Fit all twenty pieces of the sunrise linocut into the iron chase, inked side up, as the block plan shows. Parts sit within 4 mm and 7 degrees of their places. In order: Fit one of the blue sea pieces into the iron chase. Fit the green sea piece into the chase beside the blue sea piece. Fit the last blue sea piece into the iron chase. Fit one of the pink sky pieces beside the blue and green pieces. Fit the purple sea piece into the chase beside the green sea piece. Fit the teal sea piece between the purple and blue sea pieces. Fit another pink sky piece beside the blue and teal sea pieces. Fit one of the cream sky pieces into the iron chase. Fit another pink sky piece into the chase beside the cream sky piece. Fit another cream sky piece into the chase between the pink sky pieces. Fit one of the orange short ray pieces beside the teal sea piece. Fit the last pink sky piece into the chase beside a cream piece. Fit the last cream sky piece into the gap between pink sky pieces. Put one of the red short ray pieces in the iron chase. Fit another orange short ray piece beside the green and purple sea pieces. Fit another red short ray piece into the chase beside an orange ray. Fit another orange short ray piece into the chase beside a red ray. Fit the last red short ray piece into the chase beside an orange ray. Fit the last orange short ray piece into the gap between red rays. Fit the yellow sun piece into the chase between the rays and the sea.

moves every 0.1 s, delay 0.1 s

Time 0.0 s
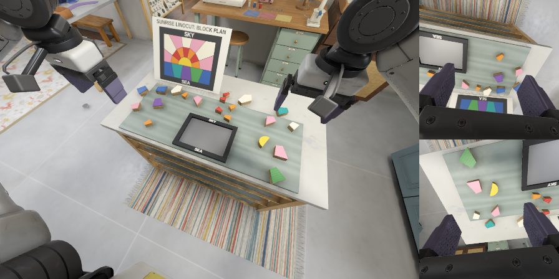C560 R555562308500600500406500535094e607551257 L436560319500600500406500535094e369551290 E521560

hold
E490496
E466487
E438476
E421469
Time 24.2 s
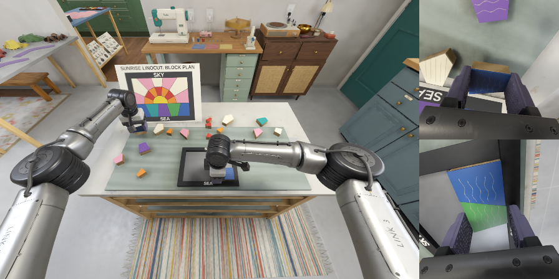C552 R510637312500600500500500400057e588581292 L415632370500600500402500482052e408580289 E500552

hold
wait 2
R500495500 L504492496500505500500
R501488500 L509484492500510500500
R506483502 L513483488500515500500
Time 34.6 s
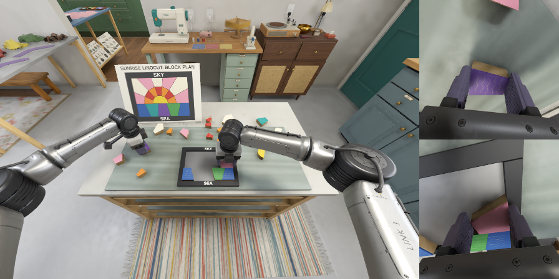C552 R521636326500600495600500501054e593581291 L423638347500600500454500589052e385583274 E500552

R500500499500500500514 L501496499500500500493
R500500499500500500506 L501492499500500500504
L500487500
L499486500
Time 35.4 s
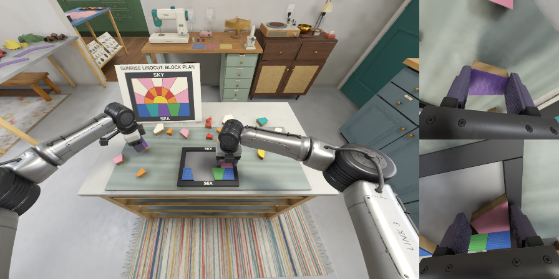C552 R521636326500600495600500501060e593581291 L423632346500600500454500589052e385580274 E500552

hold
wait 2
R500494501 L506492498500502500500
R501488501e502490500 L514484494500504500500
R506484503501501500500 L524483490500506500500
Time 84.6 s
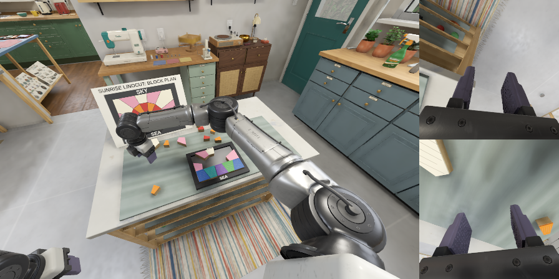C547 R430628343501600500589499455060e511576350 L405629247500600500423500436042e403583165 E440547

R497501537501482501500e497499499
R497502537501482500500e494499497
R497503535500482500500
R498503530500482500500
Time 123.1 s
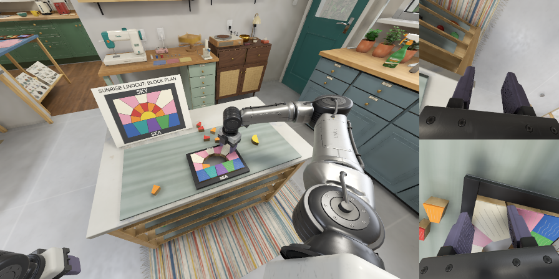C547 R522636361500600500571500430051e601573348 L405629247500600500423500436042e403583165 E440547

R500500501501500500505
R501500501500500500500
hold
R500500501
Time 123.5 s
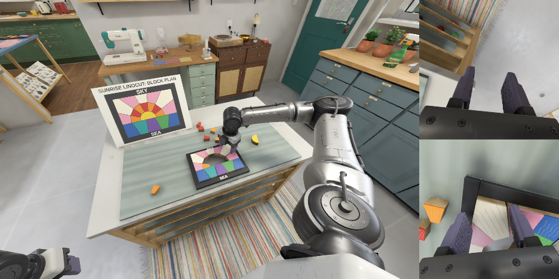C547 R522636361500600500571500430061e601573348 L405629247500600500423500436042e403583165 E440547

hold
hold
hold
R500496500
R500492500500501500500
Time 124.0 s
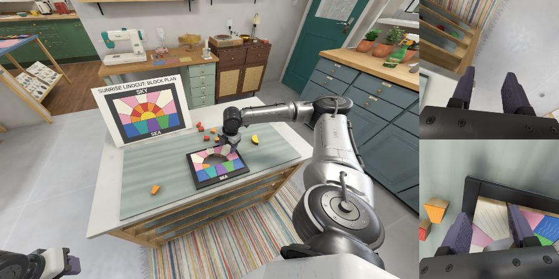C547 R522636361500600500571500430056e601573348 L405629247500600500423500436042e403583165 E440547

R496488505500505500500
R492488510500509500490
R486490518500514500500
R481494524500517500500
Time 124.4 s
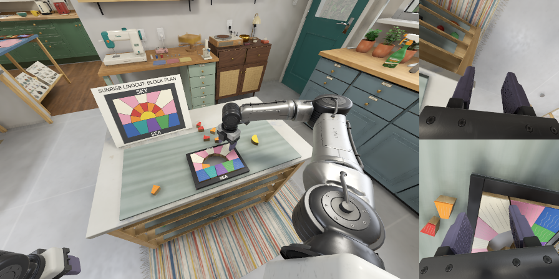C547 R520632363500600500566500425056e600573349 L405629247500600500423500436042e403583165 E440547

R476497530500518500500
R473499535500518500500
R472500537500519500500e466501513 Le500501500
R472500537500519500500e465499513
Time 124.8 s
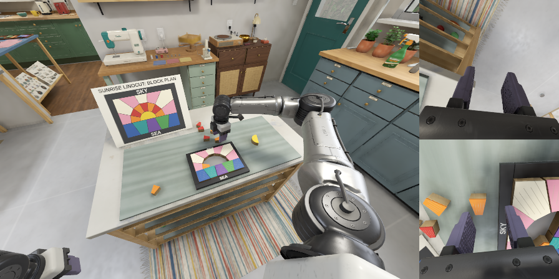C547 R511630375500600500545500411046e589575354 L405629247500600500423500436042e403583165 E440547

R471499537501518500500
R472500537501518500500
R472502537501518500500
R472503537501519501500
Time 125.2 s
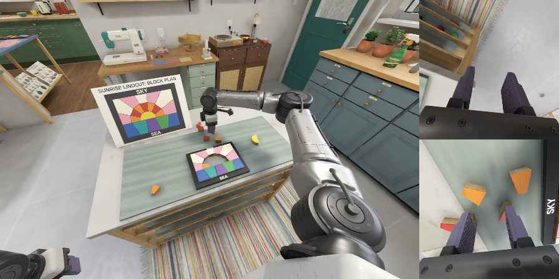C547 R499630391501600500519499402046e573575359 L405629247500600500423500436042e403583165 E440547

R474504534501519501500
R478504530500518500500
R482504523500518500500
R486504518501518500500
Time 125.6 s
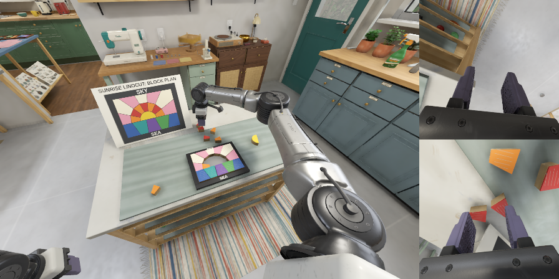C547 R488631405500600499491499400046e555577360 L405629247500600500423500436042e403583165 E440547

R491505512501515500500
R495504507501511500500
R498502503500506500500
R500501502
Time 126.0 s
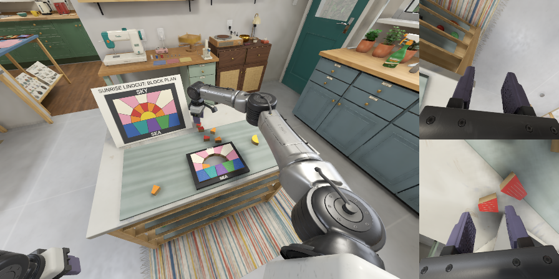C547 R483633411500600500469500405046e547578360 L405629247500600500423500436042e403583165 E440547

hold
R500500500501500500500
hold
hold
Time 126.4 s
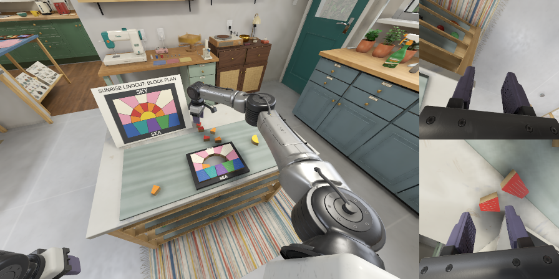C547 R483633411500600500468500405046e546579360 L405629247500600500423500436042e403583165 E440547

R500504500e499498500
R499508499
R499511499
R500513499
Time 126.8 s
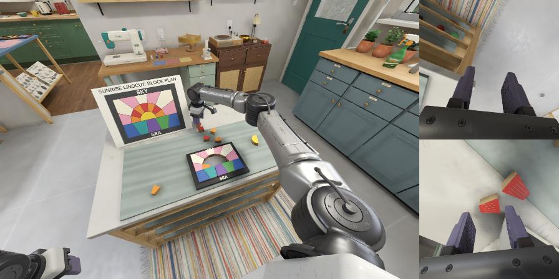C547 R483635411500600500468500405046e546579360 L405629247500600500423500436042e403584165 E440547

R500511500
R500510500
R500507500
R500504500
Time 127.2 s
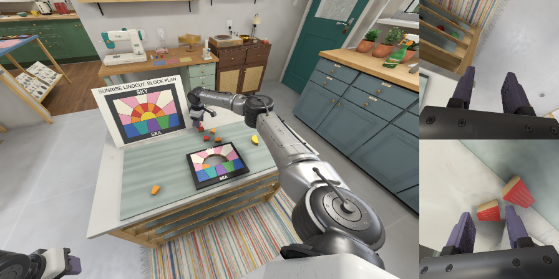C547 R483640411500600500468500405046e545581360 L405629247500600500423500436042e403584165 E440547

hold
hold
R500500500500500500480
hold
hold
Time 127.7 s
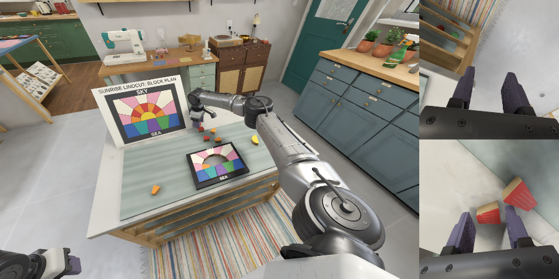C547 R483641411500600500468500405046e545581360 L405629247500600500423500436042e403584165 E440547

hold
hold
hold
R500499500
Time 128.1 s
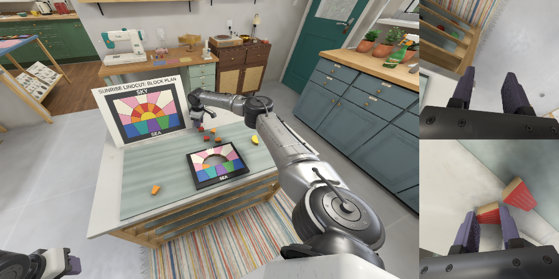C547 R483641411500600500468500405032e545581360 L405629247500600500423500436042e403584165 E440547

R500494500500500500493
R500489500500500500504
R500483501
R500481501
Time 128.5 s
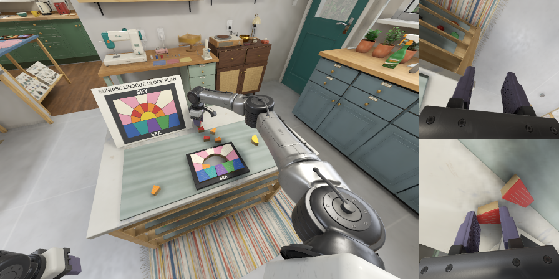C547 R483638411500600500468500405032e546581360 L405629247500600500423500436042e403584165 E440547

R500484500
R500489500
hold
R500498500
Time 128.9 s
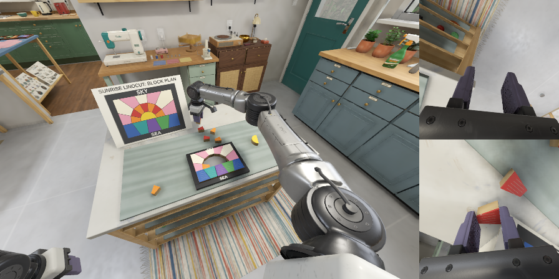C547 R483632411500600500468500405032e546578360 L405629247500600500423500436042e403584165 E440547

hold
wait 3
R501493495500505500500
R502485489500510500500
R504483483500514500500
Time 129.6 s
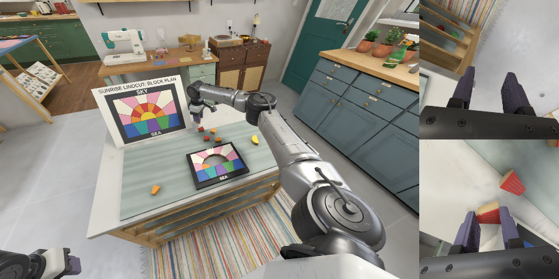C547 R483631410500600500465500406032e547578360 L405629247500600500423500436042e403584165 E440547

R505488478499517500500
R506493472499519500500e523493501
R506496467499519500500
R507498464499519500500
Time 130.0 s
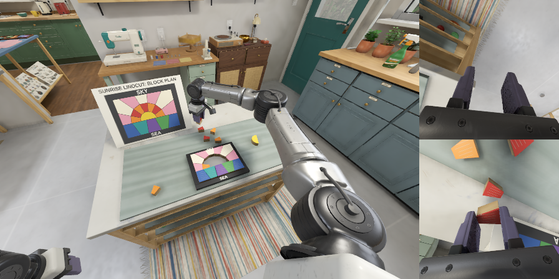C547 R485625401500600500444500417032e556575361 L405629247500600500423500436042e403584165 E440547

R507499464499519500500
R507500465500519500500
R507500465500519500500
R507500465499519500500
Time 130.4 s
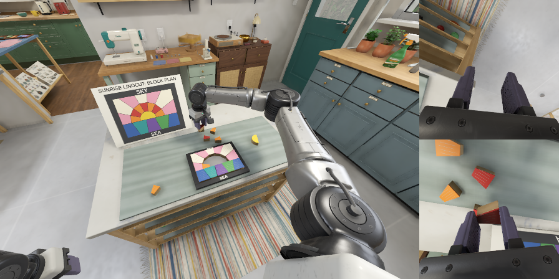C547 R488624386500600501423500436032e565574360 L405629247500600500423500436042e403583165 E440547

R507500464499519500500
R507500464499519500500
R507501465499518500500
R506501465499518500500
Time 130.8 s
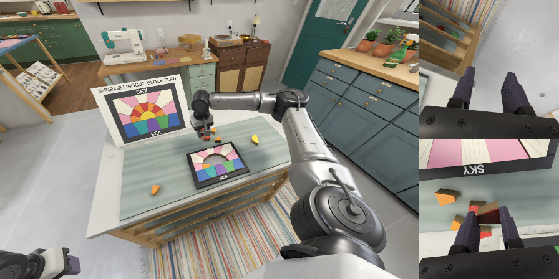C547 R491624371500600500408500460032e572574359 L405629247500600500423500436042e403583165 E440547

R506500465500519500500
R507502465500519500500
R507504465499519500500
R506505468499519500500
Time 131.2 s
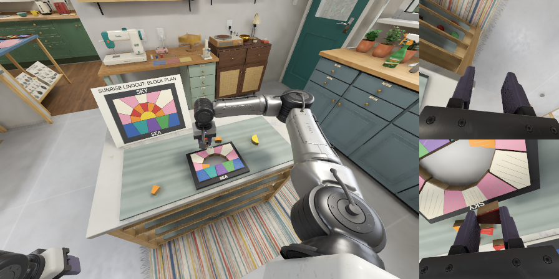C547 R494625356500600501401500487032e576574358 L405629247500600500423500436042e403583165 E440547

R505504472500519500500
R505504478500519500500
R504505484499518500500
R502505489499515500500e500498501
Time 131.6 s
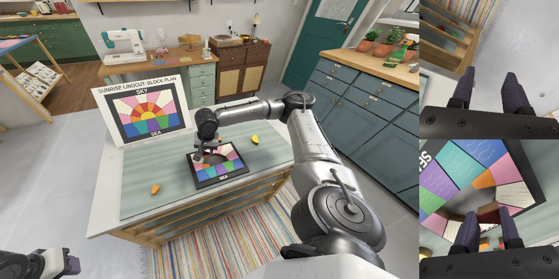C547 R496627344500600501401500515032e577575358 L405629247500600500423500436042e403583165 E440547

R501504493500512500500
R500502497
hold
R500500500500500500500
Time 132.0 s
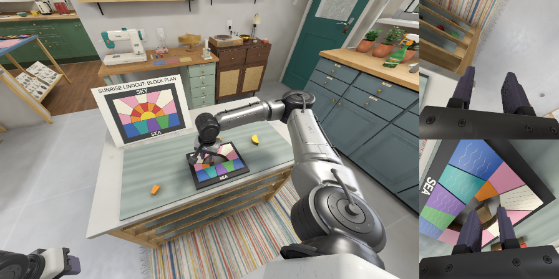C547 R497628340500600500405500532026e577575358 L405629247500600500423500436042e403583165 E440547

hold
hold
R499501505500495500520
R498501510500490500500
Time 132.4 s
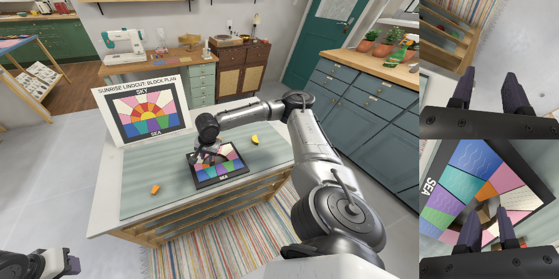C547 R497628340500600500405500532026e576575358 L405629247500600500423500436042e403583165 E440547

R497500517500486500500
R496500523500483500500
R494500529500481500500
R493500533500481500500
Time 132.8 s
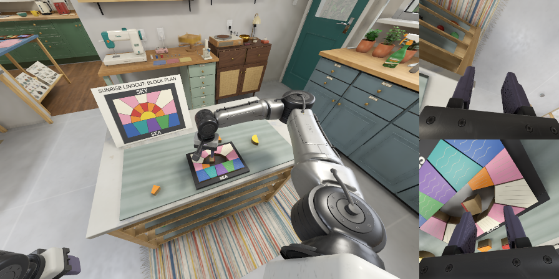C547 R496629347500600500401500513046e576575358 L405629247500600500423500436042e403583165 E440547

R493500535500481500500
R493501536500481500500
R493501535501481500500
R493501535501481500500
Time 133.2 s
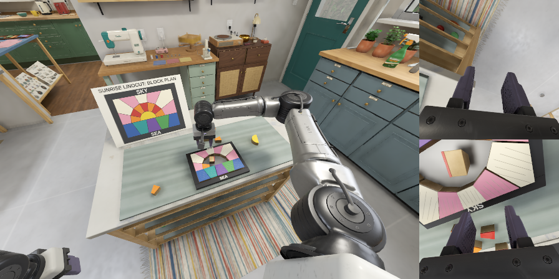C547 R493629362500600499401500485046e574575358 L405629247500600500423500436042e403583165 E440547

R493500535500481500500
R493500535500481500500
R493501535501481500500e485497503
R493501535501481500500
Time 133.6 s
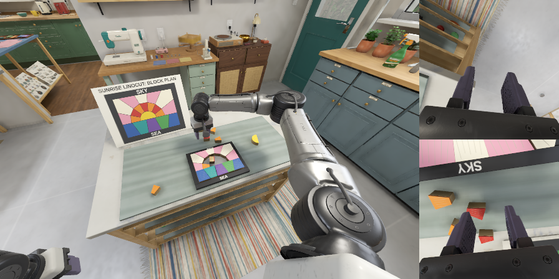C547 R490629377500600499409500458046e569575359 L405629247500600500423500436042e403583165 E440547

R493500535501481500500
R493501535500482500500
R493503535500482500500
R493504534501481500500
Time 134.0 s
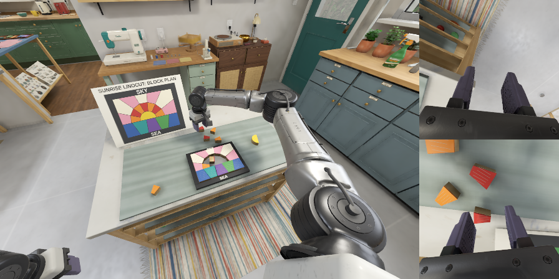C547 R487629392500600499424500435046e561575360 L405629247500600500423500436042e403583165 E440547

R493504531501481500500
R494505528501481500500
R495505522500481500500
R497505517500482500500
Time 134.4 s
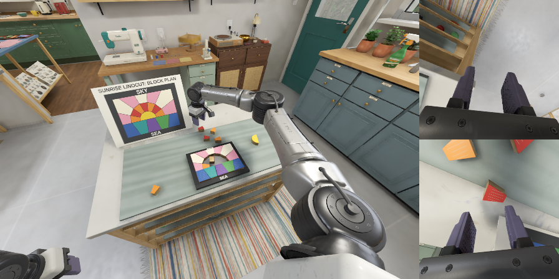C547 R484631406500600500445500416046e551576360 L405629247500600500423500436042e403583165 E440547

R498505511501485500500
R498504506501488500500
R499502503
R500501501500498500500
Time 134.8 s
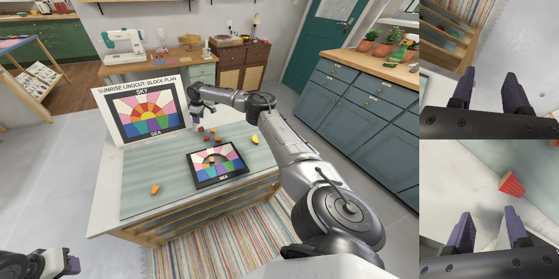C547 R483633411500600500466500406046e546578360 L405629247500600500423500436042e403583165 E440547

hold
hold
R503494496500505500500
R507489492500509500500
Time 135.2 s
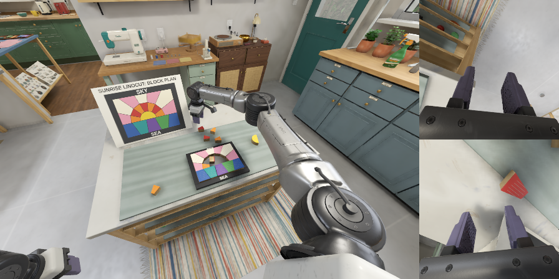C547 R483633411500600500468500405046e546578360 L405629247500600500423500436042e403583165 E440547

R512489486500513500500e523491502
R516492481500516500500
R520496476500518500500
R523499473500518500500
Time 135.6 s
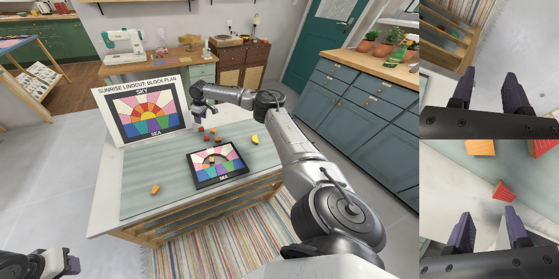C547 R487629405500600500451500413046e555575361 L405629247500600500423500436042e403583165 E440547

R524500471500517500500
R525500470499517500500
R524501470499517501500
R524502471499518500500
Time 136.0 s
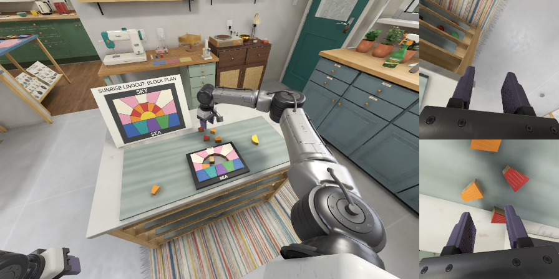C547 R497629393500600500431501428046e571575359 L405629247500600500423500436042e403583165 E440547

R522503474499518500500
R519503477499518500500
R515503482500517500500
R511502486500517500500
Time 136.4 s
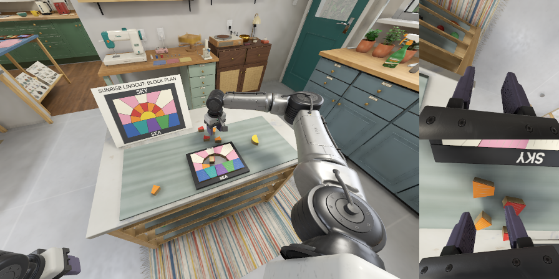C547 R507630382500600500414500449046e584575356 L405629247500600500423500436042e403583165 E440547

R508502491499514500500
R505502494499510500500
R502501497500506500500
hold
